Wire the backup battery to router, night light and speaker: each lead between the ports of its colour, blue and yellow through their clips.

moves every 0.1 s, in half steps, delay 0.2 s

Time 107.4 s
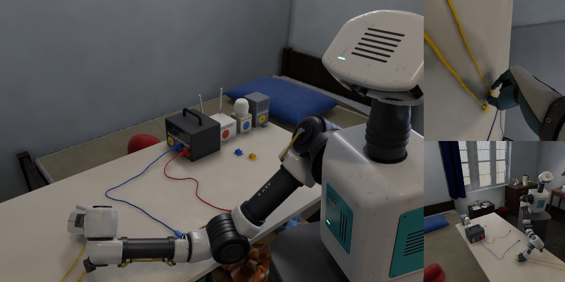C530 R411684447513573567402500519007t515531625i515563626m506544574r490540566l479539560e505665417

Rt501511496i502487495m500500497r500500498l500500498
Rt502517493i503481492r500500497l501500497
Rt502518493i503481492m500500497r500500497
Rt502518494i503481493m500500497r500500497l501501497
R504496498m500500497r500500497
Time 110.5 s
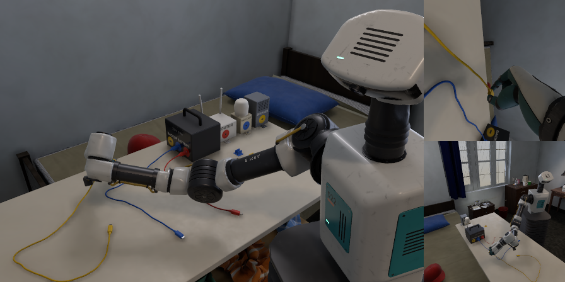C530 R411667512533573560412501548005t516533624i516560626m507545563r490543556l478541551e493646452

R577490599502536499500t501510497
R583490594502532499500t501510497
R585492588500530500500
R581494577500526500500
R568496561500518500500
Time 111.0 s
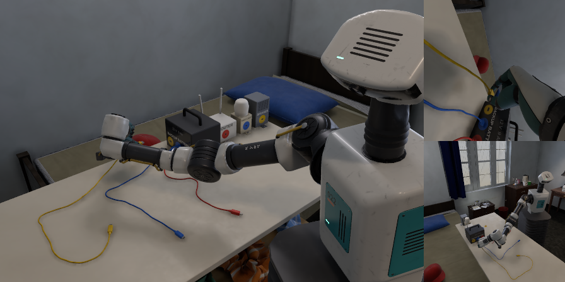C530 R430666539551573546433500574005t515533625i516560626m507545563r490543556l478541551e493638463

R549498539
R531498519
R516496505502500499500
hold
hold
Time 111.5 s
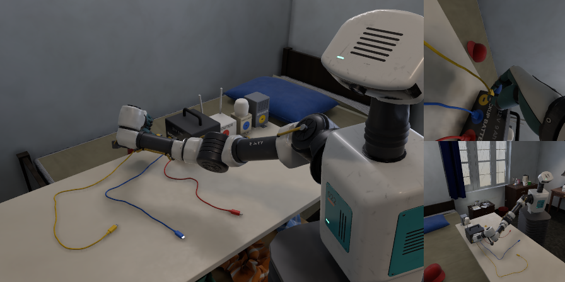C530 R442667551555573540441501581005t515533625i516560626m507545563r490543556l478541551e500637473

hold
R504496498
hold
hold
hold
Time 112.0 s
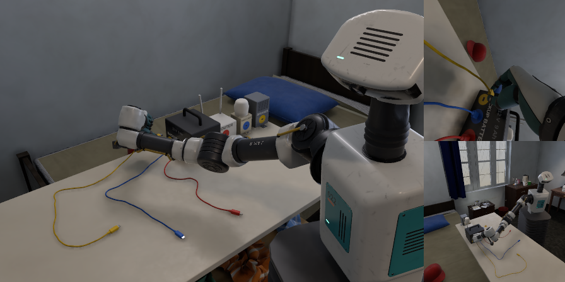C530 R442667551556573540441500581005t515533625i516560626m507545563r490543556l478541551e500637473

hold
hold
R505496497
R507496496
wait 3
R506500499
R510506501499500503500
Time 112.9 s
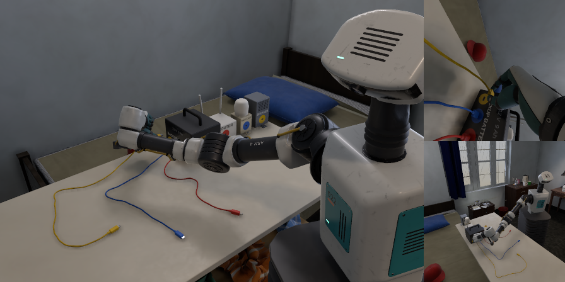C530 R443667551556573540441501581005t515533625i516560626m507545563r490543556l478541551e500638473

R515516506
R518524508499498503500
R521530509
R521530509499498503500
R520522507499498503500
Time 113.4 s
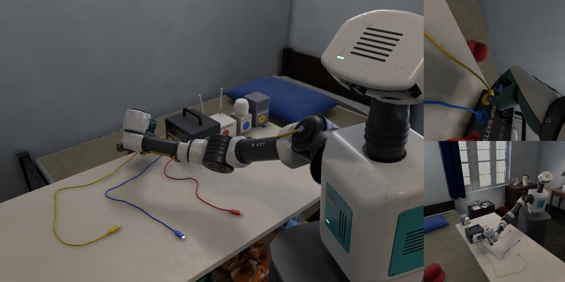C530 R445672553554574540441500580005t515533625i516560626m507545563r490543556l478541551e503639475

R520514507
R517504507
R515498506
R514494504
R513494502
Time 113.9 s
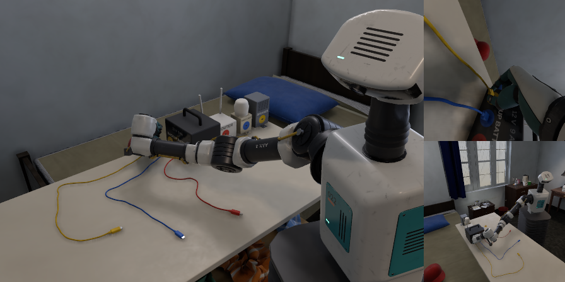C530 R449677556553574540440500580005t515533625i516560626m507545563r490543556l478541551e509642478

hold
R507496501
Rt500512497i502488496
Rt500514496i502486495
Rt500515495i502484494
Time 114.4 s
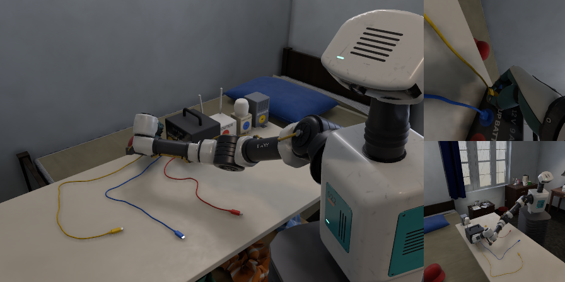C530 R450677556553575540440500580005t516533624i516560626m507545563r490543556l478541551e511642480

Rt500517494i503483493
Rt500519494i503481493
Rl500500499
Rt500518494
hold
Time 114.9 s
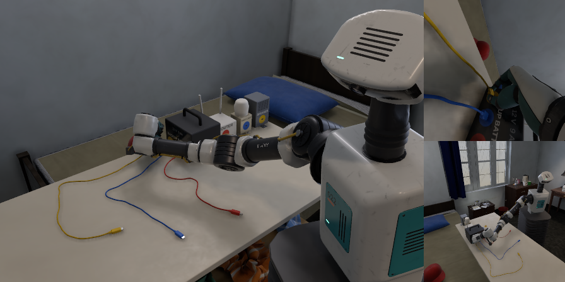C530 R450677556553575540440500580004t516534624i515560626m507545563r490543556l478541551e511642480

hold
Rt501525490i505473488l501500501
Rt502530487i506468485
Rt502531486i506468484
Ri506468484
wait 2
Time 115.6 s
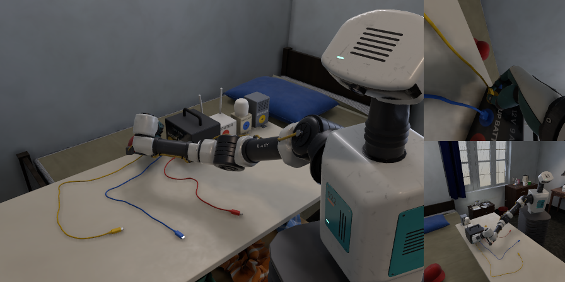C530 R450677556553575540440500580003t516534624i516559626m507545563r490543556l478541551e511642480

R509496500
R512496500
R514498501
R515498503
R515498503
